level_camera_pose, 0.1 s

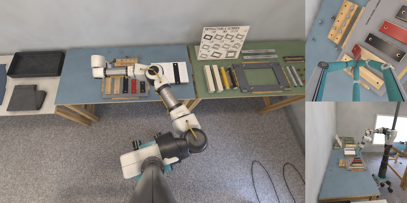R -338 938 628, -2 92 38, 4 38 -92, 0, tips 0 -5 198, 3 3 198, -5 3 199. Base. Camera 1134, 0 93 36, 100 0 0
R416735407498592538504538408000t500500500i500500500m500500500 B500500500

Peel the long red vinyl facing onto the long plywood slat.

R416735406498593537504537407027t500518492i478486488m525485487
